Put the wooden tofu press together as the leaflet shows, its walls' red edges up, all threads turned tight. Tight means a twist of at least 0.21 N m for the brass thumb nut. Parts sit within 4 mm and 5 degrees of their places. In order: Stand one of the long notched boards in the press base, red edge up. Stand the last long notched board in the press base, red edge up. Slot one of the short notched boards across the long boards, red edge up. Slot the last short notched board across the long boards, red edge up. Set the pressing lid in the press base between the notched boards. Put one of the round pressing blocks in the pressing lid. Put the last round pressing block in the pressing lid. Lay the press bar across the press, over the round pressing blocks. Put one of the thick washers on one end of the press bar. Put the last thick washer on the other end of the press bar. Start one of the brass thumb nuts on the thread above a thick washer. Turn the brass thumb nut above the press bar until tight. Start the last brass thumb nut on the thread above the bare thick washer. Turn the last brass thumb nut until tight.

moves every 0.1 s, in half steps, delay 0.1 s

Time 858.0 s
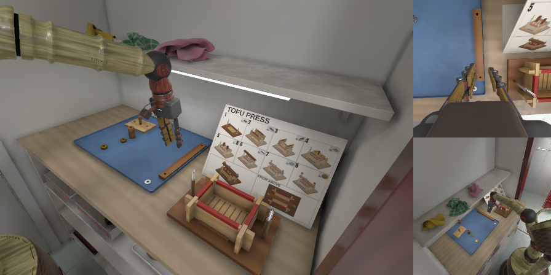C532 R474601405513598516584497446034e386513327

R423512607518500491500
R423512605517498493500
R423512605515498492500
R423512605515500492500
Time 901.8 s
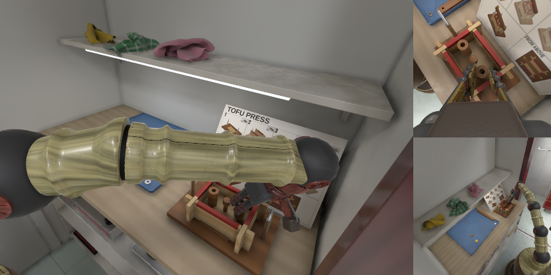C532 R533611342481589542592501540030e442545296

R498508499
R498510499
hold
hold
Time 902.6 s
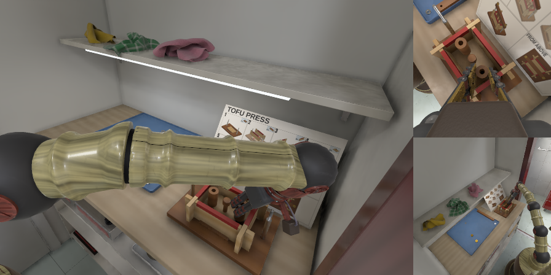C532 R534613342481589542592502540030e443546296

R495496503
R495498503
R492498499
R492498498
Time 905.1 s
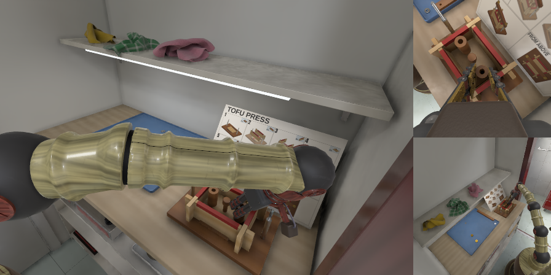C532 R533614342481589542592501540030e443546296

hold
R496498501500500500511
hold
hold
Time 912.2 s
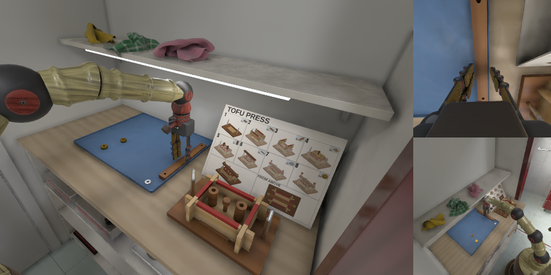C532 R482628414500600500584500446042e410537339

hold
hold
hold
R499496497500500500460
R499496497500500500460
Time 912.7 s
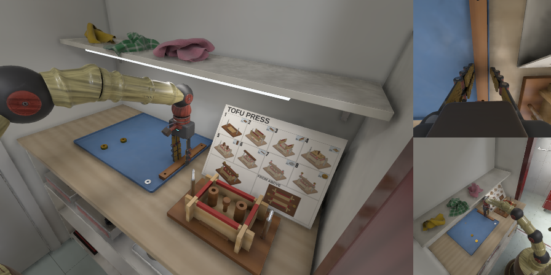C532 R482630414500600500584500446042e411537339

R499496497500500500460
hold
R499498497500500500460
hold
hold
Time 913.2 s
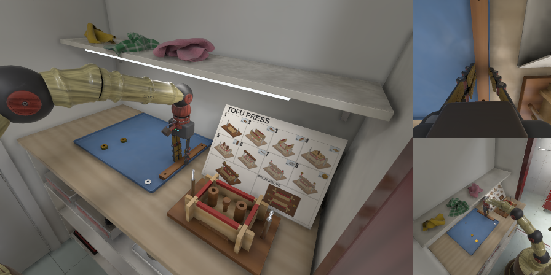C532 R482630414500600500584500446034e411537339

hold
hold
hold
hold
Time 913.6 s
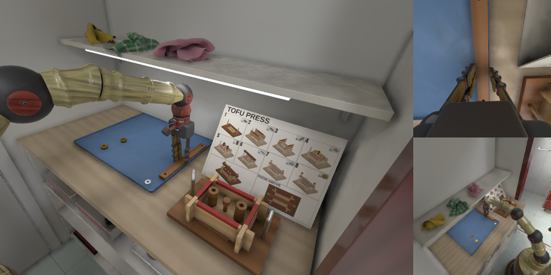C532 R482630414500600500584500446033e411537339

hold
R499482496508500494500
R498462493518500489500
R497428489529502482500
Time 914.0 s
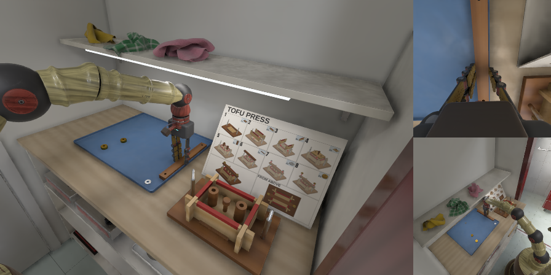C532 R482629414502600503584499446033e410536338

R497400482534504480500
R498380474530510485500
R500374468521514492500
R504368468518516495500
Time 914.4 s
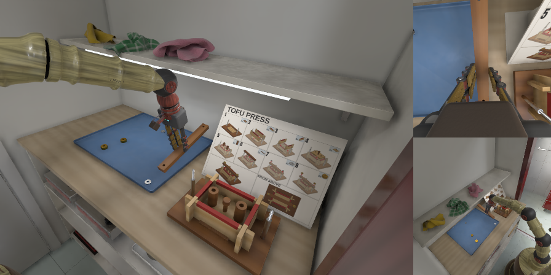C532 R481608410515596524581501442033e398521323

R506368464516518497500
R502364463515518499500
R502364463512518502500
R506384456504522508500
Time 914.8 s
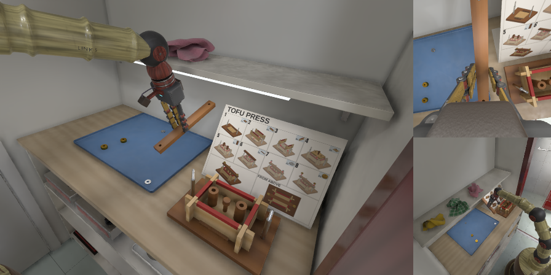C532 R482577403521592533572508431033e388511310

R512414445499530515500
R523470423496546524500
R534520402494562530500
R552554393492572531500
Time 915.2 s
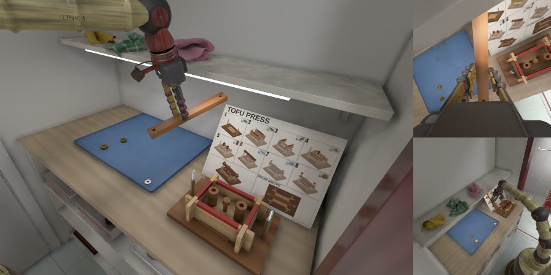C532 R485567390517595527551515415033e389510308

R565562397491576529500
R580566409487578525500
R592564419486578523500
R601562430485576520500
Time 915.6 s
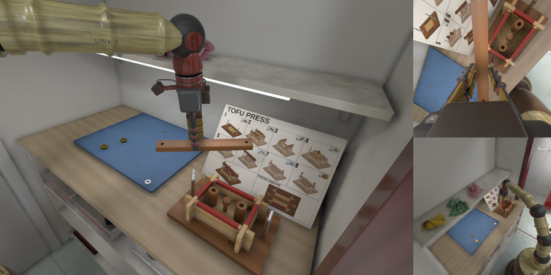C532 R500580370508599513495514401033e400514308

R602558439484570516500
R585546454486556510500
R558530471490538505500
R526512485496520501500
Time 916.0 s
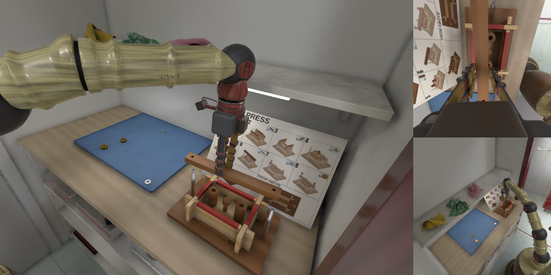C532 R519591359500600501451501413033e422528313

R506502496498506499500
hold
hold
R497498501
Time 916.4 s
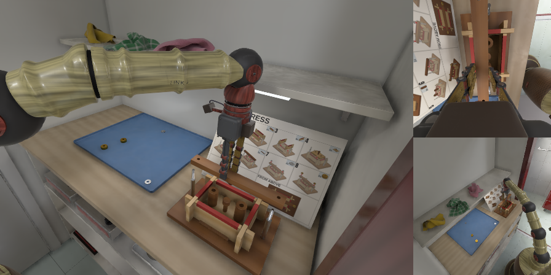C532 R522593358500600500446500416033e426532314

hold
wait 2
R494496500
R493496502
hold
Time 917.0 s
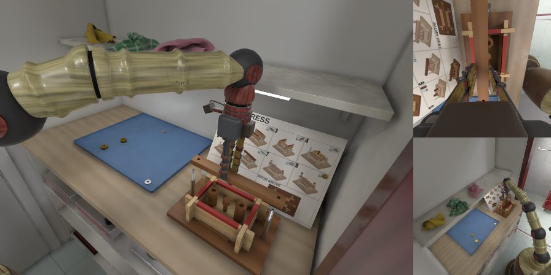C532 R521593358499600500446499416033e426532314

hold
hold
hold
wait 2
R487496487
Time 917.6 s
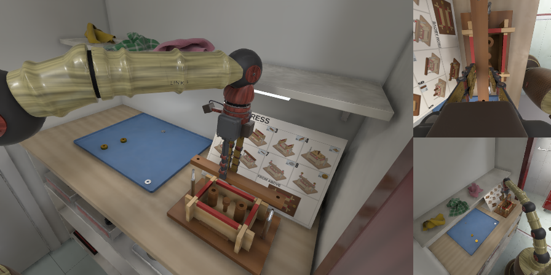C532 R521593358499600500446499416033e426532314

R479498474499500497500
R478496472
R483496480
R494500492
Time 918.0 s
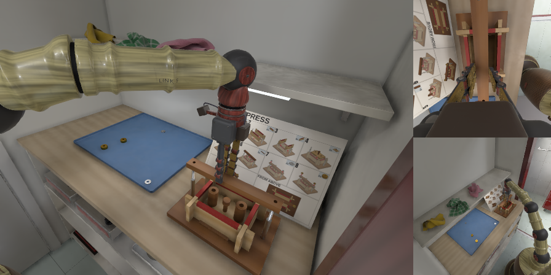C532 R518593354501600499446500416033e422528311

R498506499
R497510501
R496512499
R494518498
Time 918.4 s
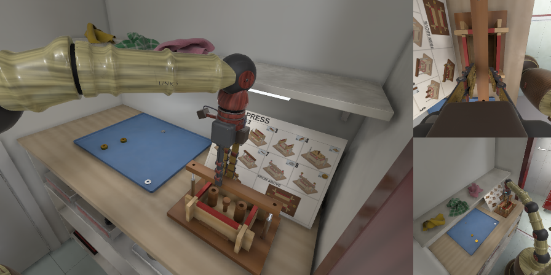C532 R518595353500600499446499416033e421527311

R496528499
R498532499
R498532499
R496524499
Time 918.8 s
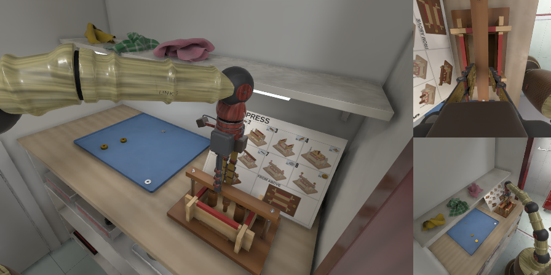C532 R518602353500600499446499416033e421528310

R496514501
hold
hold
R498496499
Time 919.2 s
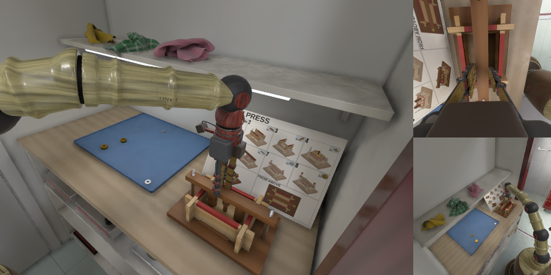C532 R518605353500600499446500416033e421528310

hold
hold
hold
R496496499500500500510
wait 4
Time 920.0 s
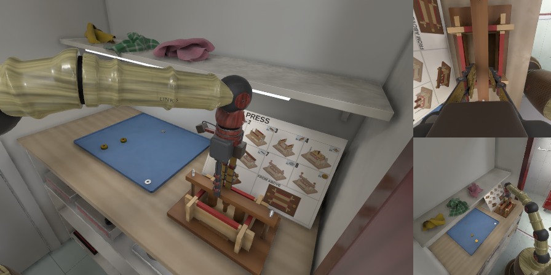C532 R518605353500600499446499416035e421528310

hold
hold
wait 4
R496494501
R496492501
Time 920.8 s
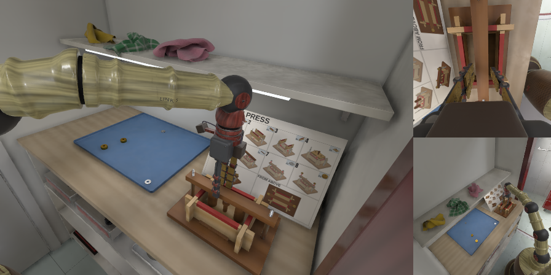C532 R518605353500600499446499416043e421528310

R498486499
R498478499
R498468499
R496466501
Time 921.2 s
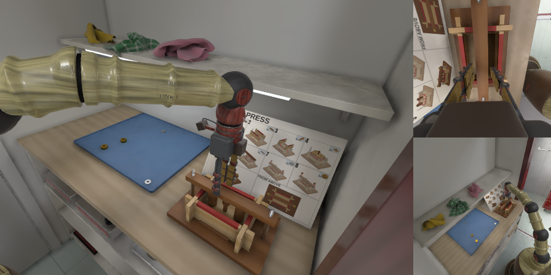C532 R518603353500600499446499416043e421528310

R496472499
R496484499
R498490499
hold
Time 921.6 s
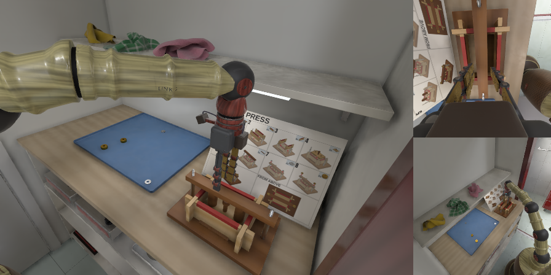C532 R518598353500600499446499416043e421527310

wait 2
R494496498
R492498498 B502499500
R487496496 B505498500
R485498493 B507497500
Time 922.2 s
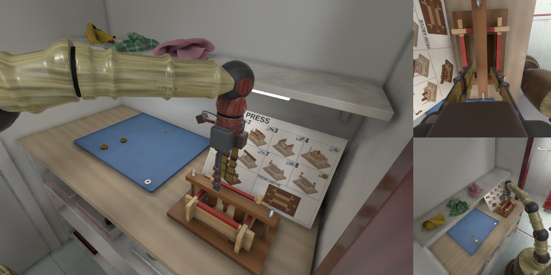C532 R518598353500600499446500416043e421527310

R482498492 B509497500
R476498490 B511496500
R472494489 B512495500
R471496486 B513495500
